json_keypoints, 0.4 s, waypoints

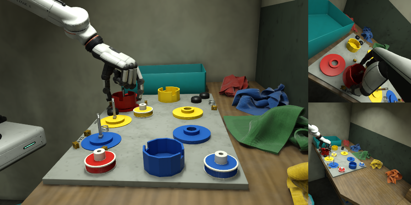R 453 322 860, 0 -1 -100, 95 31 0, 60, tips 22 10 177, 21 119 178, 9 63 90, -14 60 80, -31 59 73. Base. Camera 898 -397 1095, -40 87 -30, 92 40 -5
{"arm": {"points": [453.3, 323.2, 979.7, 415.4, 309.6, 859.7, 491.5, 334.6, 859.6], "thumb": [21.6, 9.9, 176.7], "index": [21.0, 119.2, 177.9], "middle": [9.3, 63.3, 90.5], "ring": [-14.2, 60.5, 80.1], "little": [-31.3, 59.3, 72.7]}, "base": [0.0, 0.0, 0.000]}

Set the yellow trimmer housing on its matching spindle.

{"arm": {"points": [453.9, 323.2, 986.9, 415.4, 309.5, 866.9, 492.8, 334.9, 866.9], "thumb": [21.6, 10.1, 176.7], "index": [21.1, 124.0, 177.9], "middle": [8.3, 62.3, 104.7], "ring": [-14.0, 58.4, 90.1], "little": [-30.2, 57.1, 79.0]}, "base": [0.3, 0.4, 0.000]}
